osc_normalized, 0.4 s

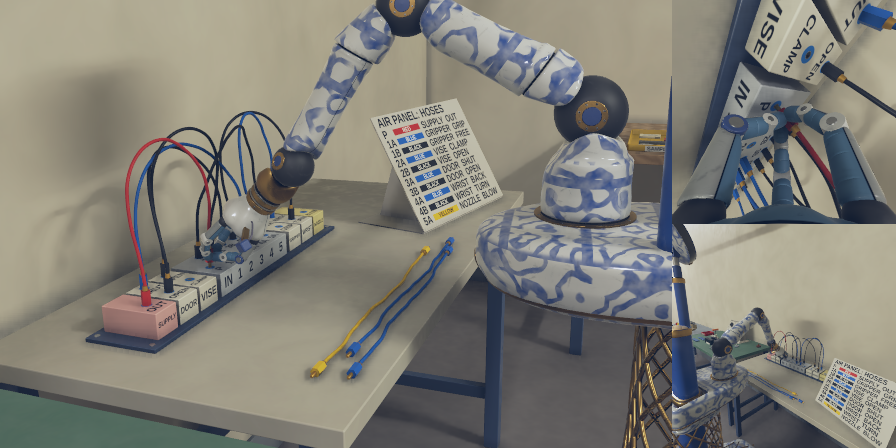R 721 15 83, 70 -9 -71, 71 -8 70, 2, tips 0 -5 142, 11 2 144, -11 2 144. Base. Camera 110 1279 530, 27 -92 -27, -96 -27 -3

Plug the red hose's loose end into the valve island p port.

[-0.001, 0.000, -0.015, 0.000, 0.000, 0.000, 0.89, 0.000, 0.000, 0.000, 0.000, 0.000, 0.000, 0.000, 0.000, 0.000, 0.000, 0.000, 0.000]
